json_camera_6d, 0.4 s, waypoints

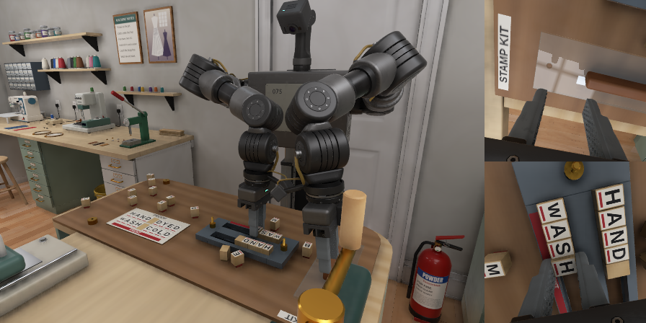R 37 167 745, 0 96 26, -52 23 -82, 23. L 163 183 560, 13 97 21, 53 -25 81, 40. Base. Camera 433, -2 -95 -30
{"right": {"position": [0.037, 0.167, 0.745], "rotation": [0.854, 0.138, -0.502, -0.521, 0.226, -0.823], "gripper": 0.023}, "left": {"position": [0.163, 0.183, 0.560], "rotation": [-0.841, -0.006, 0.540, 0.525, -0.245, 0.815], "gripper": 0.040}, "base": [0.000, 0.000, 0.000]}

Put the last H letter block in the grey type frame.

{"right": {"position": [0.037, 0.170, 0.745], "rotation": [0.853, 0.136, -0.503, -0.521, 0.264, -0.812], "gripper": 0.036}, "left": {"position": [0.163, 0.182, 0.560], "rotation": [-0.842, -0.006, 0.540, 0.525, -0.244, 0.815], "gripper": 0.040}, "base": [0.000, 0.000, 0.000]}
